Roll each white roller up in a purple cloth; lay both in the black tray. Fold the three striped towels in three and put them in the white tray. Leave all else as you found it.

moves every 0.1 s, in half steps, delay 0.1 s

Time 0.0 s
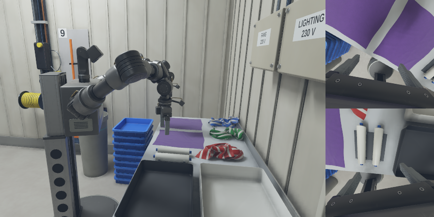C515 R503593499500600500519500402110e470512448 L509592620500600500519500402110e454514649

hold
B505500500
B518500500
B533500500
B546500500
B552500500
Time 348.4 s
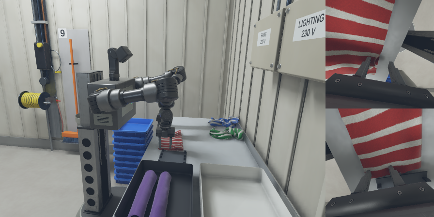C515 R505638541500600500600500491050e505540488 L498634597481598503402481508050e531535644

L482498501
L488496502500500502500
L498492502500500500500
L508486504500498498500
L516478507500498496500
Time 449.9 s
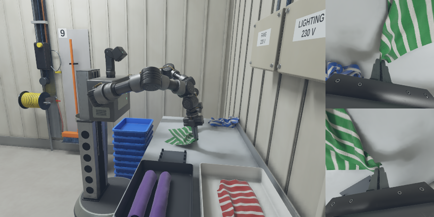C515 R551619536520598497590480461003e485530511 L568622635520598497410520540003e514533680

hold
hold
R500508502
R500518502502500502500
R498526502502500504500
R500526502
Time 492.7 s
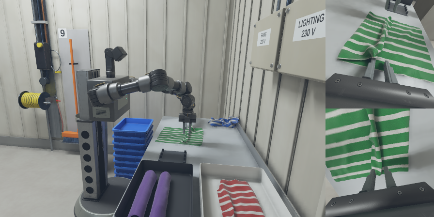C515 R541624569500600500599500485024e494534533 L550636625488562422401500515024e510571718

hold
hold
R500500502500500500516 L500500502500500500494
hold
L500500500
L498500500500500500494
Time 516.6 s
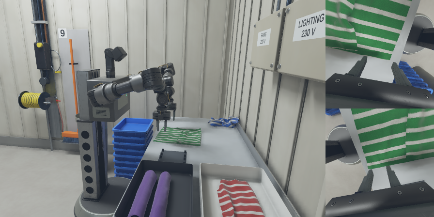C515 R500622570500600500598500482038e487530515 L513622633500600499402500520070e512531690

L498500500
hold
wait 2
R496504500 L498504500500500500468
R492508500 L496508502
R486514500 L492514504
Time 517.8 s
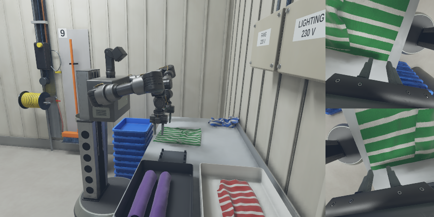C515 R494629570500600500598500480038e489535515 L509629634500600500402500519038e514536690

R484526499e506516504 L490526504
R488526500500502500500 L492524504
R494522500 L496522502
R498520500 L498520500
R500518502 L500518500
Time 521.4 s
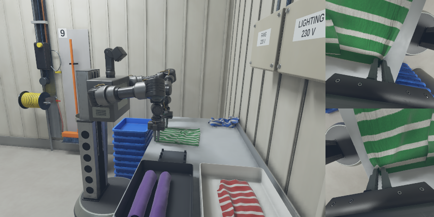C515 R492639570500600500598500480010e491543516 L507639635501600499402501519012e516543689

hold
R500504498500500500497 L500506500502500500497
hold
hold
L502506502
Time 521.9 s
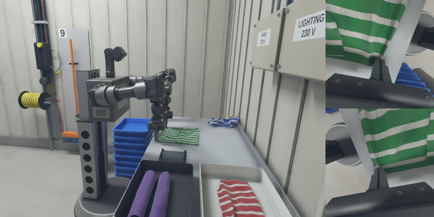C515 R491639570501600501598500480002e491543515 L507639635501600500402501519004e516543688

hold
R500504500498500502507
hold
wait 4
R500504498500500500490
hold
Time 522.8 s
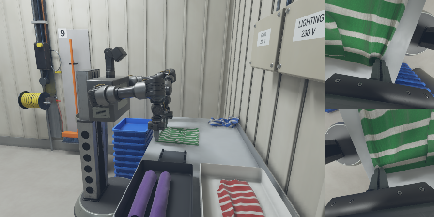C515 R491639570500600500598500480002e491543516 L507639635501600500402501519003e516543688

hold
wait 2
R502496498 L502498500
R504486498 L504488500
R508468498 L506474500
R510456498 L508462500
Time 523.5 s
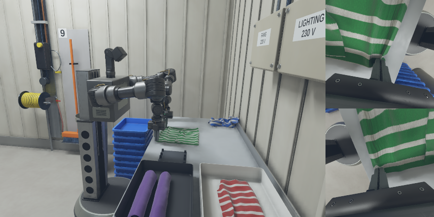C515 R492637570500600500598500480002e490540515 L507637634500600500402500518003e515541689

R512450498 L508456500
R514452498 L512456498
R518456497e486462496 L514462498500500502500
R522458495500500502500e486464496 L518464497
R528458495500500504500 L522466497500498502500
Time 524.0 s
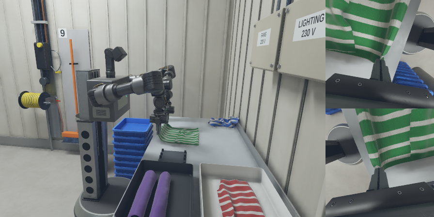C515 R496625570500600500598500480002e487531514 L510627634500600500402500518003e513534691

R532458495500498504500 L526468495500498504500
R536464493502498504500 L528472495502498504500
R540468493502498504500 L532474495502498504500e494480492
R542474493500498504500e494474514 L534478495502498504500e492472488
R544478492500498504500e493466522 L536482493500498504500e489468484
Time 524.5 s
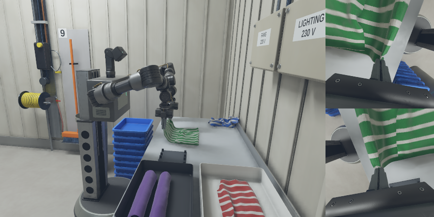C515 R505615568496600501598504482002e485525515 L518619633496600500401496517003e512528690

R548480492500498504500e497474522 L540484493500498504500e493478480
R552482490500498504500e503488522 L544486494502498504500e497490478
R554488490500498504500e509498524 L544490492502498504500e501498476
R556494490502498504500e511502526 L544494492502498504500e503502474
R556500490502500504500 L546500492500500504500e503504470
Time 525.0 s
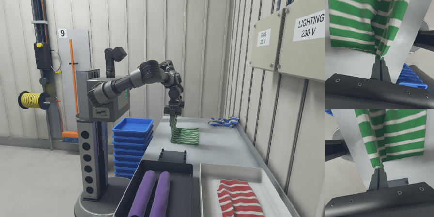C515 R518611566492600501598508484002e486522521 L528616631492600501401492515003e511526684

R556508490500500504500 L548506494500500504500e505510466
R556516490500498502500 L548512492502500504500
R558522490500498502500 L548518492502500506500
R554526490500498502500 L544522492
R546528492 L540522493500500504500
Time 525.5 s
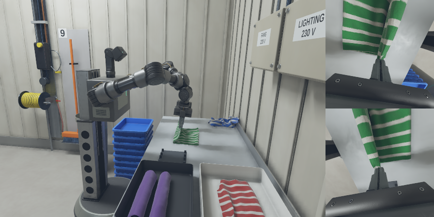C515 R533614563488599502598512485002e491527530 L540618629487599502402487515003e512530674

R540528493500500500500 L534524495
R534530495 L530526495502500502500
R534536493500500500500 L528528493
R532542493500500502500 L528532495500500502500
R530544495 L526534495500500502500
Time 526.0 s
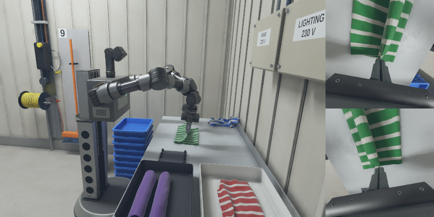C515 R543623562487599502598513485002e496536539 L549625627485599502402485515003e514537664

R526542497 L522536497
R522538495 L518532497
R518532497 L516526497500500500500
R514524496 L512520498
R508518500 L508514498
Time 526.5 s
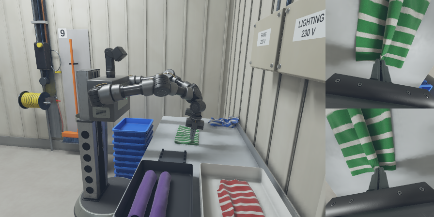C515 R549632561487599502598514485002e498545545 L554633627483599502403483515003e514545658

R504508498 L504506500
hold
hold
R500500500
hold
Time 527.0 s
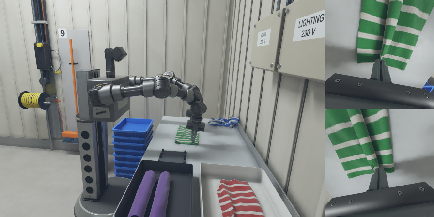C515 R550634561487599502598513485002e499546545 L555634627483599502403483515003e514546657

hold
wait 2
R500500500 L502502500
R502502500 L504502500
R504504500500500498500 L506504498500500498500
R504504500498500496500 L508504498500500496500
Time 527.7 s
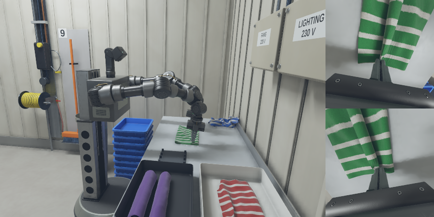C515 R550635561487599502598513485002e499546546 L556635627484599502402484515003e514546656

R504502498498500496500 L508504498500500496500
R504502498500500496500 L506502498500500496500
L504500500
L502500500
hold
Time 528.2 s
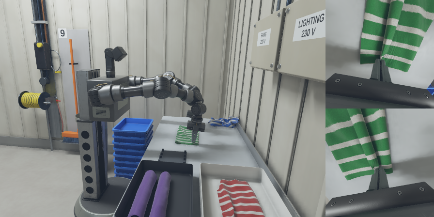C515 R551635560490599502598510485002e499546544 L557635626486599502402486515003e514547656

hold
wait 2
R500498500500500500540 L500498500500500498540
R500498500498500498540 L500498500498500496540
R500498500498500496540 L500498500498500496540
R500496502498500494540 L498498500498500494540
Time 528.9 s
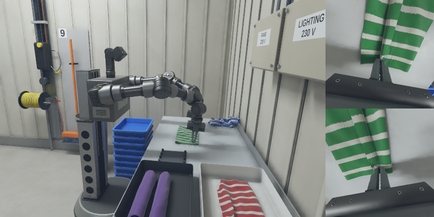C515 R551635560491600501598509485020e498545543 L557635626488599502402488515018e514546659

R500496500500500494540 L498496500500500492540
R498496500500500494528 L498496500498500492530
R498496504498500494500 L500496498498500492500
R500494508498500492500 L498496492498500490500
R502494514498500490500 L496494486498500488500
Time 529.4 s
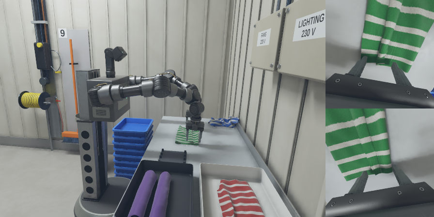C515 R551634561496600500599504485070e498543539 L557634626495600501401495515069e515543664

R501494520498500490500 L495492478498500488500
R499492528498500490500 L493492472498500488500
R501492532498500488500 L491492470498500488500
R501492532498500488500 L491492470496500488500
R501494532498500488500 L493492468496500488500
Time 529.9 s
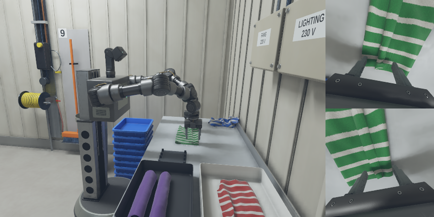C515 R551633567506600499599494485070e497541538 L556633620506600499401506515069e515541665

R499494530498500490500 L493494472498500490500
R499494526500498492500 L493496474498500492500
R501496518500500494500 L495496482498500494500
R502498512500500496500 L496498488
L498498494500500498500
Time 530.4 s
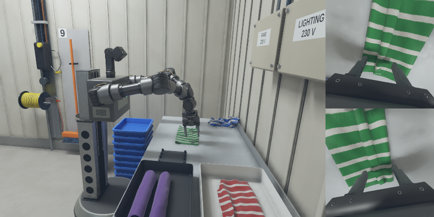C515 R551631574513599498598487485070e497540539 L554631613513599498402513515069e514540664

hold
R498498500
hold
hold
R500500500
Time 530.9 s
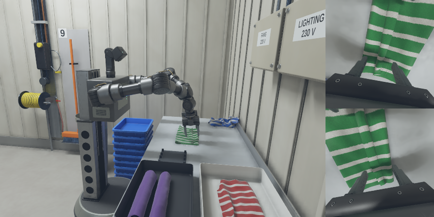C515 R551631574514599498598486485070e497539539 L554631613514599498402514515069e514540663

hold
R500504500 L502502500
R498506500 L504506500
R496510502498500498500 L508510498500500498500
R496512502 L510512498
R496512502500500498500 L508514498500500498500
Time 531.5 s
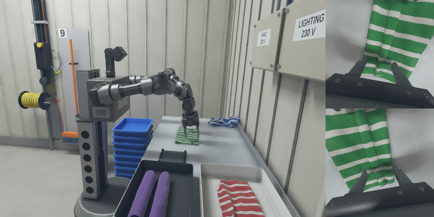C515 R551633574515599497598485485070e497541539 L556633613515599498402515514069e514541662

R496512500 L506514500
R498512500 L504512500
R500510500 L504508500
R502508500 L502506500
R504506498 L502506500
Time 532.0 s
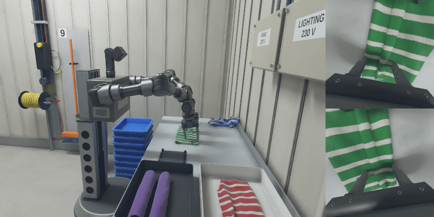C515 R550636574515599498598485485070e497542539 L557636613515599498402515514069e515544662

R506502498500500498500 L504504498
R508500498 L508502498500500498500
R512498498 L512498498
R514498498 L514498498498500498500
R516498499498500498500 L514498496
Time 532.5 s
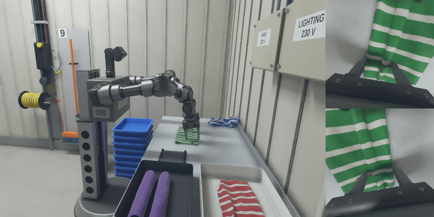C515 R553636574516599498598484485070e498543540 L559636612516599498402516514069e515544661

R514500498 L516500497500500498500
R512498498500500496500 L514496496500500496500
R512494496 L512494498
R510490496500500496500 L510490498500500496500
R510488498 L510488498
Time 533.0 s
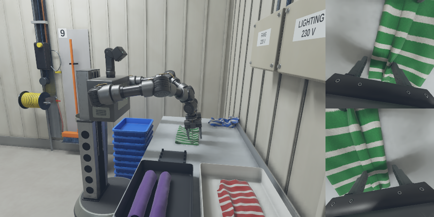C515 R556635573518598498597482485070e498543541 L562635612518598497403518514069e514545659

R510488498498500496500 L510488498498500496500
R512490498498500496500 L512490498498500496500
R512492498500500496500 L512494498500500496500
R514494498500500496500 L514494498500500496500
R516496497498500494500 L514496496498500494500
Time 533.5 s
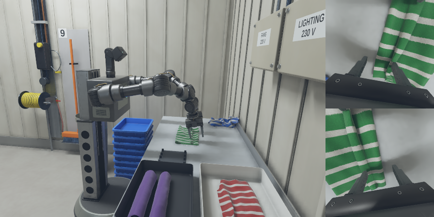C515 R559633573521598497597478485070e498542541 L566633611522598497403522514069e514544658

R516498497498500494500 L516498497498500494500
R516498499 L516498499500500496500
R516498499500500496500 L516498499500500496500
R516500499500500494500 L516498497500500494500
R516500497 L516500497498500494500
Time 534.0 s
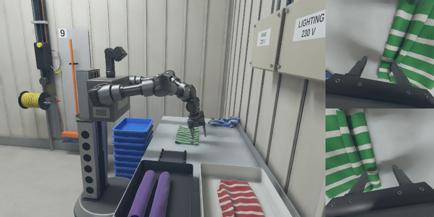C515 R564632572526597496595474486070e498543542 L570632611526597496405526514069e514545657

R516498497498500496500 L518498497
R516498499498500496500 L516498499498500496500
R514498498 L512498498
R508498498500500498500 L508498498
R504492500 L504492498
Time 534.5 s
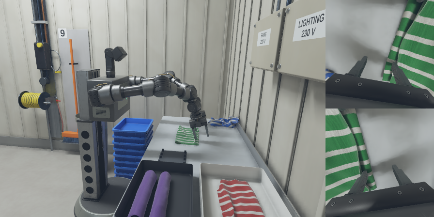C515 R567632572528596496595471486070e498544544 L573632610529596495405529514069e514546656

R500486500 L500486500
R498476500500500502500 L500476502502500502500
R496472500502500504500 L498472502502500504500
R498474500502500504500 L498474500500500504500
R498482500500500504500 L498482498500500504500
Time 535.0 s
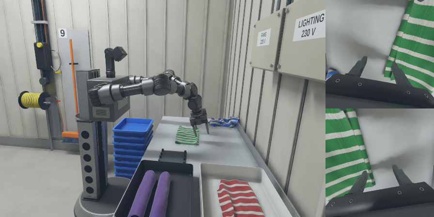C515 R567627572527596497595473485070e498541544 L573627610527596496405527514069e513543656

L498490500
R500496500 L500496500
hold
hold
hold
